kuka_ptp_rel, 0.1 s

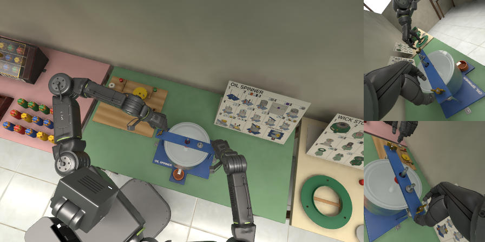R joints 93 49 -84 101 99 -61 -9, 532 -120 1077, 0 0 -100, 49 87 0, 24, tips 13 14 104, 13 65 105, 5 37 63, -8 34 56, -17 33 50. L joints 108 62 -96 129 95 -54 11, 423 121 1089, 3 -2 -100, -53 84 -3, 24, tips 13 -14 105, 13 -64 106, 5 -37 62, -8 -34 55, -18 -33 50. Torso joints 737. Base. Camera 241 -163 2055, 27 24 -93, 72 -69 3

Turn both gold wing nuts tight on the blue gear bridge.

R: GRIP(23.8)
L: PTP_REL {A1 0.75, A2 -0.36, A3 0.01, A4 1.09, A5 -2.79, A6 -1.53, A7 6.13}
